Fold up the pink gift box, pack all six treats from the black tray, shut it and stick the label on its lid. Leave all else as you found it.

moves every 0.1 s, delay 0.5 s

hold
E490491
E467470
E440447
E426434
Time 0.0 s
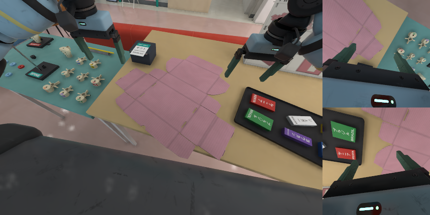C558 R574568323500600499401500517110e616543267 L453556334500600500402500517110e392535299 E510559

E434441
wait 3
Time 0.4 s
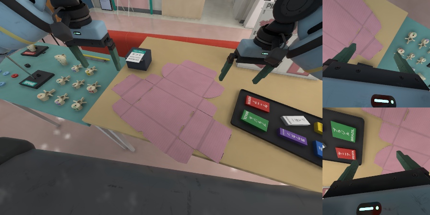C553 R563570329500600499400500506110e612545278 L442558326500600500400500506110e385537285 E504553

hold
hold
hold
hold
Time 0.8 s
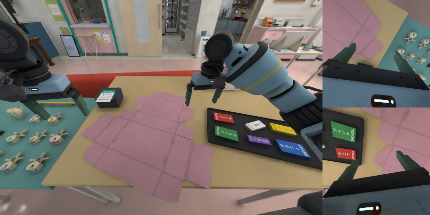C541 R540574337500600499401500484110e599549299 L422562308500600500401500484110e376541255 E491542

R500498500 L500498500
R500491500e499493499 L500492500e500491499
R500483500e499485498 L500484500e500482498
R500480500e499480498 L500480500e501479498
R500484500500500500500e500483498 L500483499e501483498
R500491500e500489498 L500491500e501490499
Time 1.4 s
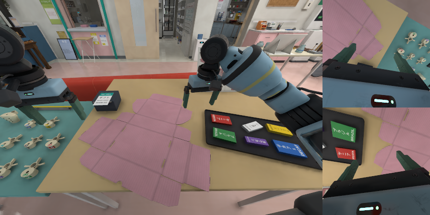C541 R539574338500600499401500483110e598549299 L422562307500600500401500484110e376541254 E491541

hold
R500501500
hold
hold
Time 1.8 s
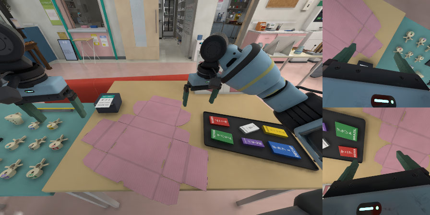C541 R539573340500600499401500483110e597549300 L422561309500600500401500484110e376540255 E491541

hold
B500501499
B499504496
B498508492
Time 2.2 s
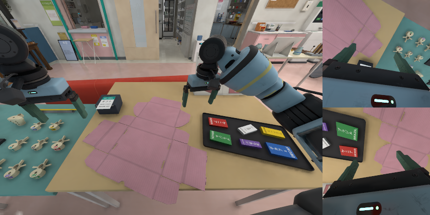C541 R539574340500600499401500483110e597550300 L422563309500600500401500484110e376541256 E491541

B496513487
B495517483
B494521479
B494525475
B493529471
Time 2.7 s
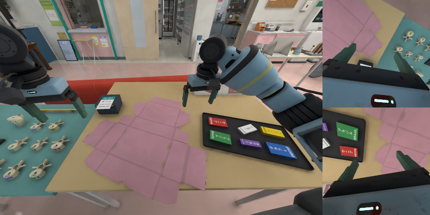C541 R539574340500600499401500483110e597550299 L421563309500600500401500484110e376541256 E491541

B493531469
B492533467
B491535465
B491537463
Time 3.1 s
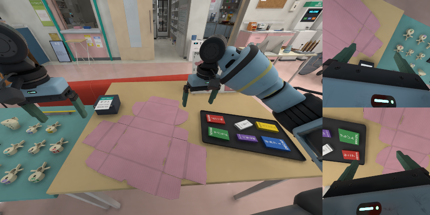C541 R539574340500600499401500483110e597550299 L421563309500600500401500484110e375541256 E491541

B491538462
B491538461
B491538461
B491538462
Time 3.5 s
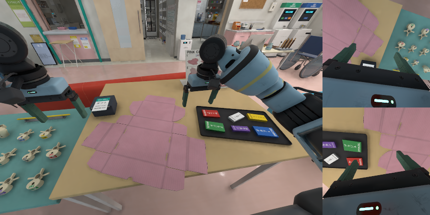C541 R539574340500600499401500483110e597550300 L421563309500600500401500484110e376541256 E491541

B491537464
B491535466
B492532468
B493529470
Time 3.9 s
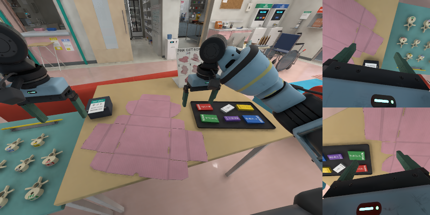C541 R539574340500600500401500483110e597550298 L422563309500600500401500484110e375541257 E491541

B493526473
B494523476
B495520480
B496516484
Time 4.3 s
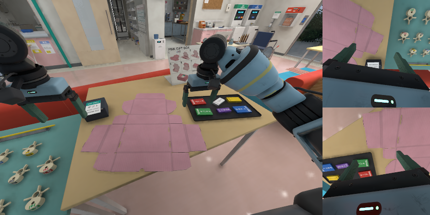C541 R539574340500600500401500483110e597550299 L422563309500600500401500484110e376541257 E491541

B497511489
B498506493
hold
hold
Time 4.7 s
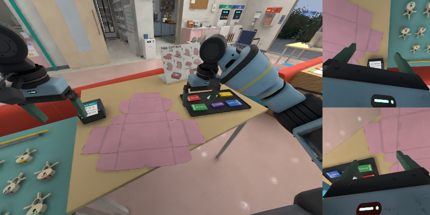C541 R539574340500600500401500483110e597550299 L422563309500600500401500484110e376541256 E491541

hold
hold
R499501501500500500460 L500502502500500500460
R496507508500500500460e497497502 L503510512500500501460e505496504
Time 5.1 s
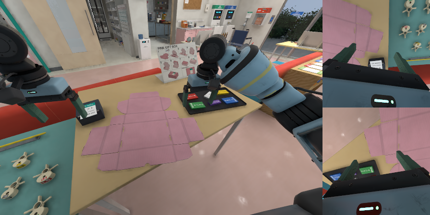C541 R539574340500600500401500483110e598550300 L422563309500600500401500484110e377541256 E491541

R493514515500500500460e494494503 L505520523499500503460e509491510
R491517519500500500460e492492504 L506524529499501503460e512488513
R491517519500501500460e491492504 L506525530500501503460e514490514
R491517518501501500460e490493504 L505524529501500503460e516496516
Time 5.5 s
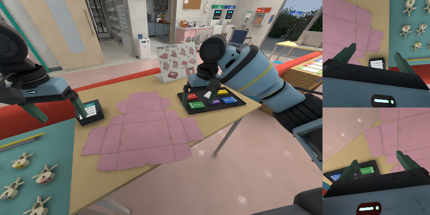C541 R539574340500600499401500483109e597550300 L422563310500600500401500484110e377541256 E491541

R491517518501500500460e489494504 L505524529501500503460
R492518518500500500462e487499504 L506525529500500503465
R494518518 L505525529500501504500
R495520517 L503526528500501504500
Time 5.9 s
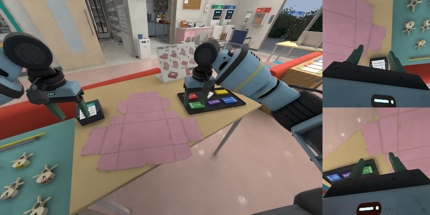C541 R536580346500600499401500484060e594547302 L424571319496600499401496484057e382537261 E491541

R496521517 L499528526500500503500
R496522516501501500500 L495529525500500503500
R496522515 L491530522500501503500
R498522515 L488531520500501503500
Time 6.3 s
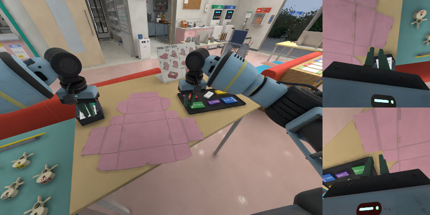C541 R532588354500600499401500484002e588546304 L426582332491600498402491484000e391539269 E491541

R498520513 L487529518500501503500
R499513508 L492518511
R500504503 L497506504501500501500
hold
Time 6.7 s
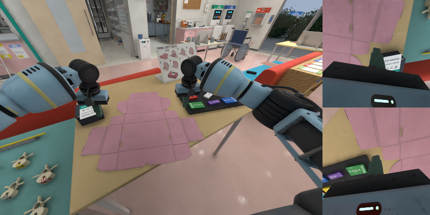C541 R531597361501600499401500485000e582550305 L425594343486599497402486485000e400544275 E491541

hold
R502521499500501501500 L502520502
R505539499 L503538504
R505536499500501500500 L503535503e509514503
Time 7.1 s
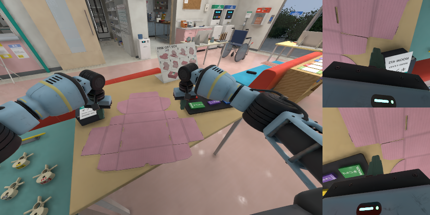C541 R530604366500600500401500485000e578552305 L421604349483599497402483486000e404548277 E491541

R502518500 L501518502
R499509499 L500508500
R499508500 L500511500
L500512500
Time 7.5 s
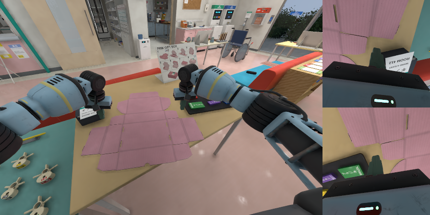C541 R530610365500600500401500486000e579557305 L421609350483599498402483486000e406552278 E491541

hold
hold
R494503493e505499500 L505506493
R491500486 L511502487
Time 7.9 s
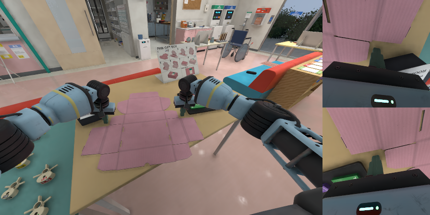C541 R531617366500600501401500487000e579559305 L422615351483599498402483486000e407553279 E491541

R497500484 L516501485
R508501489 L517502489499500500500
R515501494 L516502493
R514501497 L516503495499500499500
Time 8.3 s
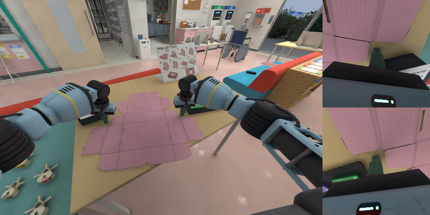C541 R531617364500600501401500487000e579558304 L422615350483598499403483486000e406553278 E491541

R510501504 L510503499500500495500
R505501511 L504503504501500490500
R502501511 L499503508501500488500
L498502510502500488500
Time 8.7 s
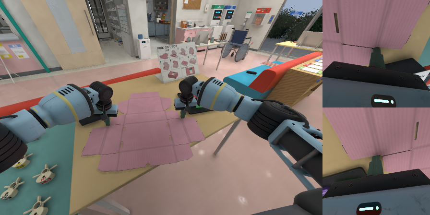C541 R532616359500600500401500486000e586559303 L428614346482598498403482486000e405553277 E491541

L498502507502500493500
hold
hold
R496500502 L498502506500500500500
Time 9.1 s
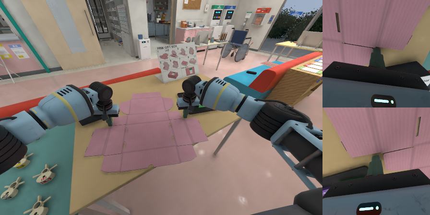C541 R535616362500600500401500487000e585559303 L430615347493600499401493486000e403554276 E491541

R493500503 L498502509500501500500
R492500502500501500500 L501502507
R493500501 L505502504
R494494500 L505497502
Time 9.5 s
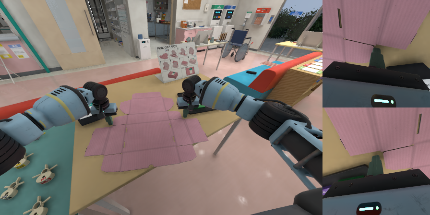C541 R535616362500600500401500487000e585559303 L430615348500600500401500486000e402555276 E491541

R496488500 L506490502e502492502
R494483499 L507483501e500488502
R492481498 L510479501
R488481498 L512480501
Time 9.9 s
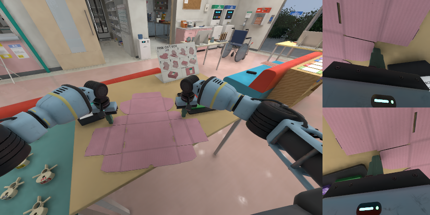C541 R532616363500600500401500488000e582559304 L430615350499600500401499486000e405555277 E491541

R488484498500499502500 L512483502
R498500499499499505500 L502499500501500496500
R510517501499499507500 L491515498501500493500
R515522502499500507500e519510493 L485521498501500492500
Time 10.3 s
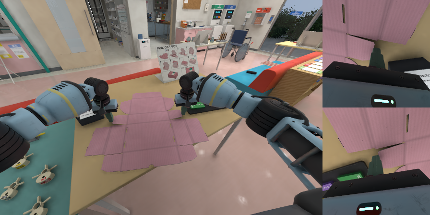C541 R531610363501600500401501488000e582556304 L431609350499600500401499486000e406551278 E491541

R513516502500500507500 L486515499501500493500
R508508501500500505500 L491508499501500496500
L498503499
hold
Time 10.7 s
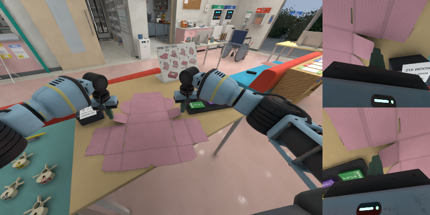C541 R531609362496600499401496487000e584556304 L431608350503600500401503486000e404552277 E491541

hold
R496504499499500499500 L505504500
R491508499 L510507500500500499500
R491506499500499500500 L510504500
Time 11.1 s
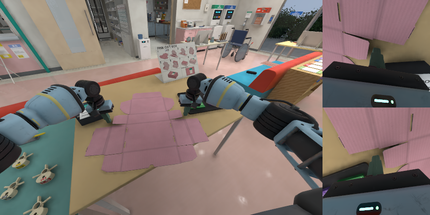C541 R535614363489599499401489487000e588558302 L428613350510599502401510487000e400555274 E491541

R493498499500500503500 L508497500500500497500
R492489498499500509500 L509487501501500491500
R490483498498500515500 L511480501502500485500
R486481498498500518500 L514479502502501482500
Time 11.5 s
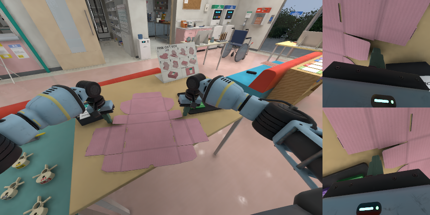C541 R533615363490599498401489487000e586559303 L430614350510599502401511486000e401556275 E491541

R484483498498500517500 L515483502502501483500
R483487498498499516500 L516487503502500484500
R483491498498499514500 L517491503502500486500
R485495498499500508500 L516497502501500492500e501501500
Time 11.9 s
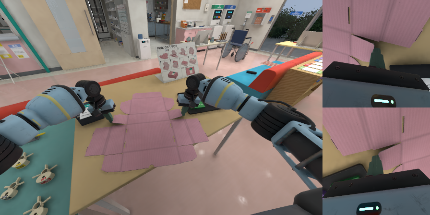C541 R530611362478597497403478487000e588560302 L433609350522597503404523486000e399556274 E491541

R485498498 L516500502
R484497498 L517498502
R482496498 L518497503
R479497497500500499500 L521497503500500501500
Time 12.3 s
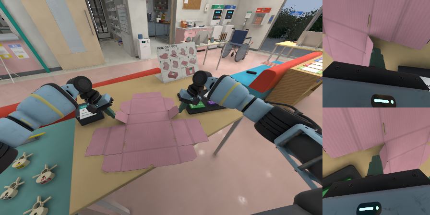C541 R524605361456590494411456488000e590562301 L440603351544589505411545488000e398558272 E491541

R477500497500500497500 L522500503500499503500
R476504497500500495500e481495505 L523505503500500505500
R478508498501500495500e482495505 L522509503499500505500
R481512498501500494500 L520512503499500505500
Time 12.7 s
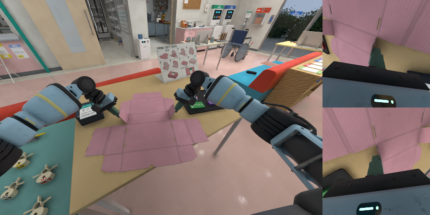C541 R515604360454589494412454488000e587562302 L448602352546589506412546488000e401557274 E491541

R484514498501500494500 L516514502499500506500
R487514498501500494500 L512514502499500507500
R491514499501500494500 L509513501499500507500
R494513499500500496500 L506512501500500504500
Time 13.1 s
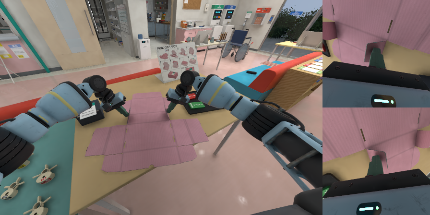C541 R507605359459591494410459488000e579561304 L456604353541591505410541488000e407557278 E491541

R496511500 L504511500
R498507500 L502507500
hold
hold
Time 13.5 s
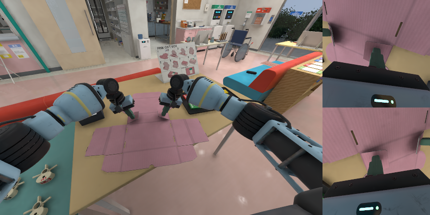C541 R501611358468595495406468487000e572561305 L462610354532595504406532487000e415557280 E491541

hold
hold
hold
hold
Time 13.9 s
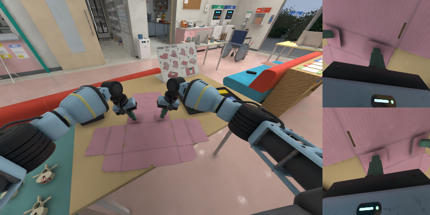C541 R500614358469595495406469487000e570562305 L463612354531595504406531487000e416558281 E491541

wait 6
R500499500500500499500 L500500500
R506488501501500496500 L494490499499500504500
R514477502501500493500 L486478498499500508500
R524473503501500491500 L477473497499500509500
R530478503501500491500 L470478496498500509500e489481498
R535489505501500491500 L464489496498500509500e487486497
R537498504501500491500 L463498495499500508500e484491496
R542502502501500493500 L459503491499500506500e476498490
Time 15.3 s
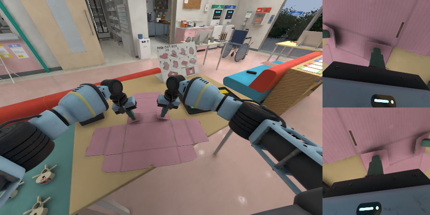C541 R503609359475597496404475487000e571559305 L460608354525597503404525487000e415555281 E491541

R545502497500500496500 L457501485499500504500
R541503485500500497500 L464503473499500503500
R533503472500500497500e543501486 L476503464500500503500
R522503461500500497500 L489503457
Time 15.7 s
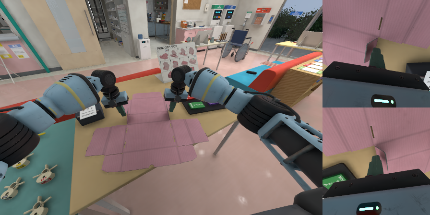C541 R517604360488599498402488487000e577554305 L446602352512599502402512487000e409549279 E491541

R513503455500500498500 L499503453499500502500
R509504453500500498500 L504504452499500502500e474502477
R508504453500500498500 L506504452499500502500e477499478
R507504453499500498500 L507504452499500502500e480500479
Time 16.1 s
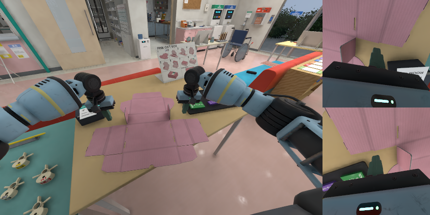C541 R536605352494600499401494487000e593554301 L430603339506600501401506486000e393550271 E491541

R506504453499500498500 L506503452498500502500e482501480
R506504453500500498500 L506503453e484500481
R506504456500500498500 L506503456499500501500
R504502472 L504502472
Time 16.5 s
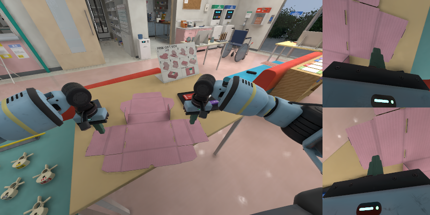C541 R540606335497600500401497486000e607556294 L431605321503600501401504486000e381551260 E491541

L502501490
R499501500 L501501500499500500500
hold
L500500500
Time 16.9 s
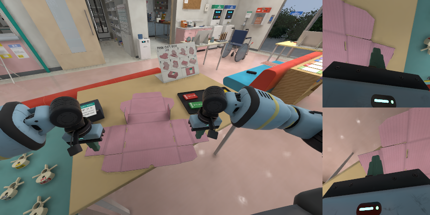C541 R543607315500600501401500486000e616557288 L433606301501600501401501486000e373551251 E491541

hold
R500506499 L500506500
R501517497500501500500 L501517500500501500500
R501522496e502505497 L501521499
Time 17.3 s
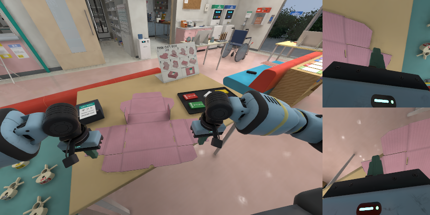C541 R543607312500600500401500486000e616557288 L434606298500600500401500486000e373551250 E491541

R501517498 L500517500
R501511500 L500512500
R500509500 L500509500
R500506500 L500505500
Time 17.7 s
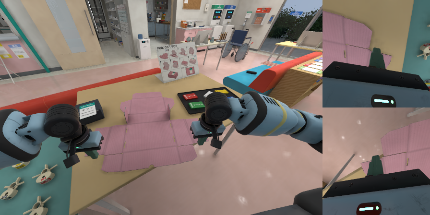C541 R543611312500600500401500487000e617559287 L434610298500600500401500487000e373553250 E491541

L500505500
hold
hold
hold
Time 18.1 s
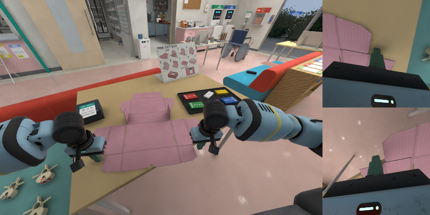C541 R544617311500600500401500487000e617560287 L434615298500600500401500487000e373555250 E491541

R495500500 L504502500
R490500500 L509500500
R489500500 L512499501500500500500
R492499499 L510499501
R495493499 L505494501
R495487499 L505488500
